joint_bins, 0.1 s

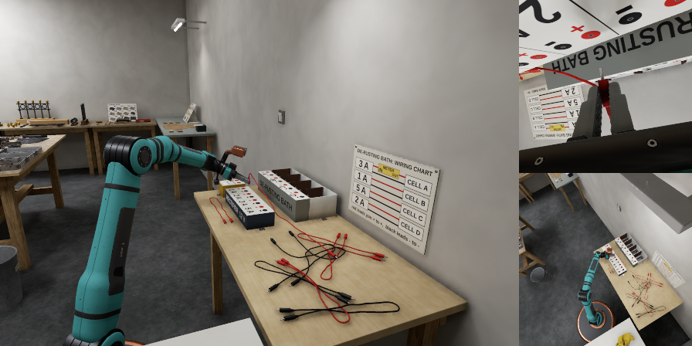R joints -41 19 91 -70 66 102, 817 399 140, 77 -47 -44, 52 85 0, 11. Camera 77 -890 619, 51 81 -28, 85 -53 1

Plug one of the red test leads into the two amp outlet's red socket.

128 128 128 128 128 129 0
